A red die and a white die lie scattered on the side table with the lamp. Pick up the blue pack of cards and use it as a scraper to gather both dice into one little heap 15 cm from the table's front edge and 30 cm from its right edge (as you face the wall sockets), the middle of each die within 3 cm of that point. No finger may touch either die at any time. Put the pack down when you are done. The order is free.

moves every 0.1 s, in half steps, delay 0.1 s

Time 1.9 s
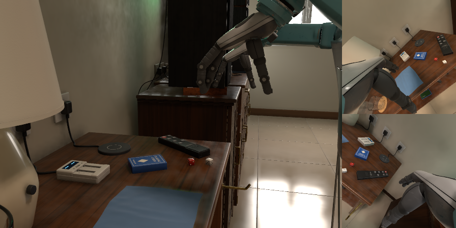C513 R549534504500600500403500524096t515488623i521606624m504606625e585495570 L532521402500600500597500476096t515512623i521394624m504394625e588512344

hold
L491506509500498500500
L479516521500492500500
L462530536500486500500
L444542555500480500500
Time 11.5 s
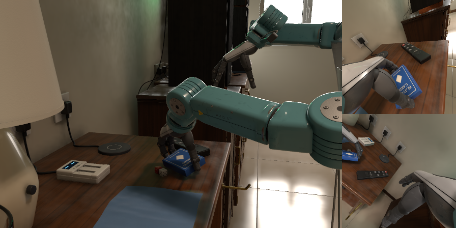C513 R549534504500600500403500524096t515488623i521606624m504606625e585495570 L509574442516598512563499423087t515504624i521403625m504402625e567532368

L519516517477502531500
L509518509488500517500
L504512503
hold
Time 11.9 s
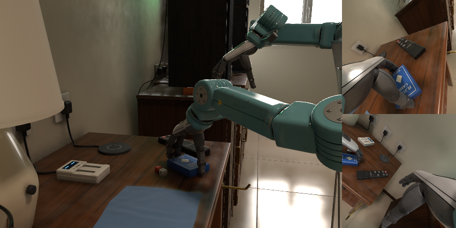C513 R549534504500600500403500524096t515488623i521606624m504606625e585495570 L511577444501600500563500422087t515504624i521403625m504402625e568533368

hold
hold
L500500500498500501500t501482501i499512501m500507500
Lt500494501i500504501m500502500
L500500500t500501500i500499500m500499500
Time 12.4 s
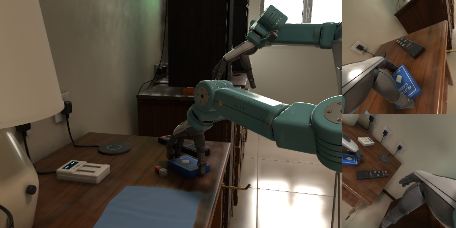C513 R549534504500600500403500524096t515488623i521606624m504606625e585495570 L511577444500600500563500422087t515505624i521403625m504402625e569534368

Lt500501500i500499500m500498500
Lt500501500i500498500m500498500
Lt500501500i500498500m500498500
Lt500504499i500495499m500495500
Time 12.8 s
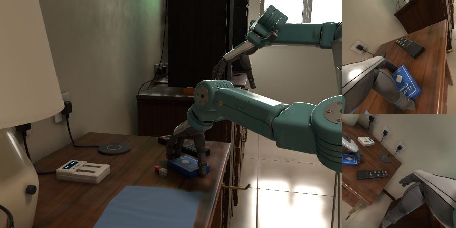C513 R549534504500600500403500524096t515488623i521606624m504606625e585495570 L511577444500600500563500422093t515507624i521399625m504399625e569534368

Lt500505499i500495499m500494500
hold
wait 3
L500498500
L500484500
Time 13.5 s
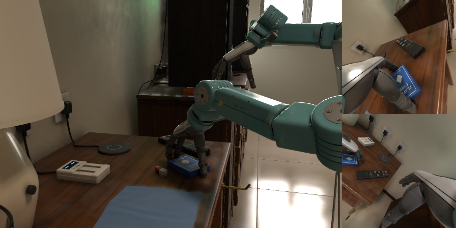C513 R549534504500600500403500524096t515488623i521606624m504606625e585495570 L511577444500600499563500422096t515512623i521394624m504394625e569534368

L500466500
L502446495
L507432488
L517428474
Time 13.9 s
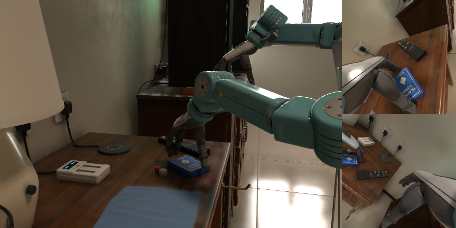C513 R549534504500600500403500524096t515488623i521606624m504606625e585495570 L511569444500600499563500422096t515512623i521394624m504394625e567530366

L524428462
L527430454
L527434454
L522450463
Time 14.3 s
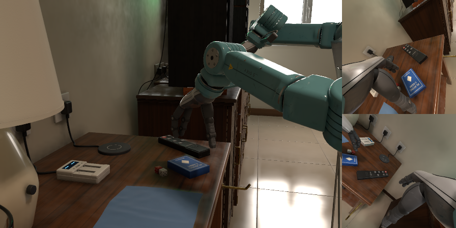C513 R549534504500600500403500524096t515488623i521606624m504606625e585495570 L516555437500600500563500422096t515512623i521394624m504394625e570524360

L515466475
L507482488
hold
hold
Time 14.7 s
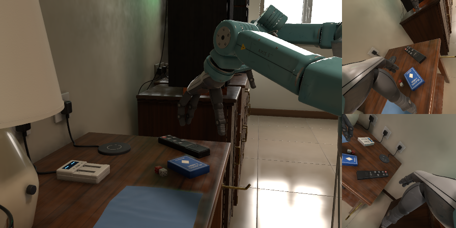C513 R549534504500600500403500524096t515488623i521606624m504606625e585495570 L519547431500600500563500422096t515512623i521394624m504394625e573518355

hold
hold
hold
hold
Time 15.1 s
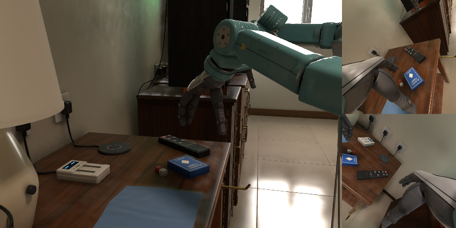C513 R549534504500600500403500524096t515488623i521606624m504606625e585495570 L519547431500600500563500422096t515512623i521394624m504394625e573518355

hold
hold
hold
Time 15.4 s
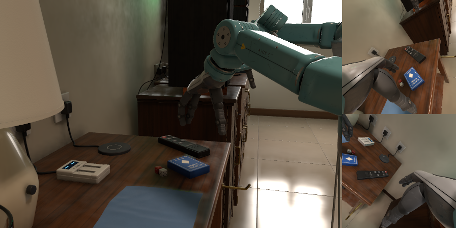C513 R549534504500600500403500524096t515488623i521606624m504606625e585495570 L519547431500600499563500422096t515512623i521394624m504394625e573518355

hold
hold
hold
hold
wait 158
done
